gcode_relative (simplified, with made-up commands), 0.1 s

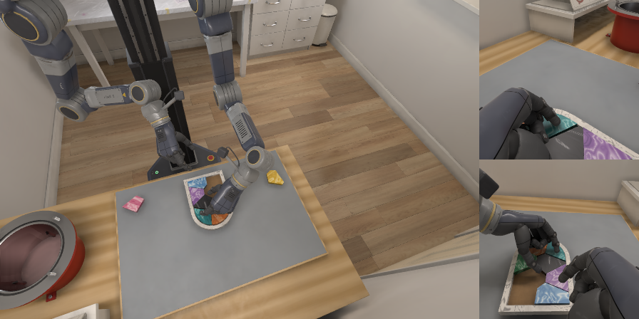R 340 47 123, 17 49 -86, 94 -34 0, 44, tips 15 7 125, 15 87 126, 6 44 74, -10 40 66, -22 39 59. L 478 60 48, -34 -48 -81, -81 59 0, 37, tips 15 -11 125, 14 -83 126, 6 -43 74, -10 -40 65, -21 -39 58. Base. Camera 770 44 763, -49 21 -85, 33 94 4

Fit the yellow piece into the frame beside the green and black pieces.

T1 G91 G1 X0.0 Y0.0 Z0.0 A0.0 B0.0 C0.0 S43.7
T2 G91 G1 X0.0 Y0.0 Z0.0 A0.0 B0.0 C0.0 S37.8
T2 M100 (thumb) -0.6 1.7 0.0
T2 M100 (index) 0.5 -1.4 0.0
